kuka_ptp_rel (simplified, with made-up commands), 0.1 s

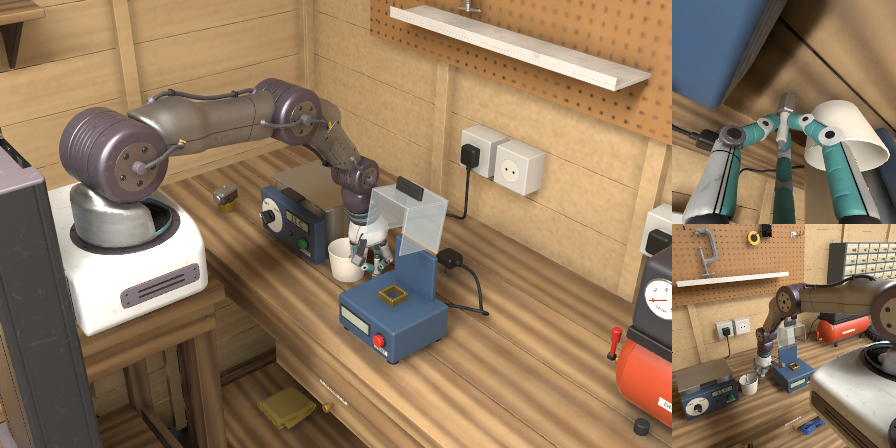R joints -9 89 54 21 -89, 571 81 53, 26 4 -96, -14 99 0, 10, tips 0 -12 123, 9 5 124, -11 6 123. Torso joints 872. Camera -270 -896 899, 52 69 -51, 79 -61 -1

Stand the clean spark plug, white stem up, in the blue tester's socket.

PTP_REL {A1 0.00, A2 0.02, A3 -0.05, A4 0.03, A5 0.00}
GRIP(0.0)
SET_thumb({thumb_x 0.0, thumb_y 1.4, thumb_z 0.0})
SET_index({index_x -1.1, index_y -0.6, index_z 0.1})
